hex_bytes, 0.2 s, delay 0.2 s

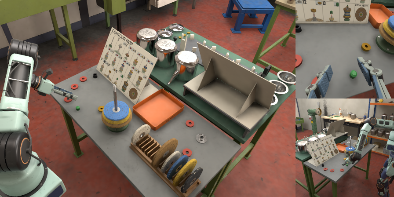R -389 963 953, 71 67 23, 57 -36 -74, 66. Base. Camera 1046, 3 71 70, 100 -4 0

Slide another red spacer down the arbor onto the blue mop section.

7DE6F27DD8E879395685C800800800
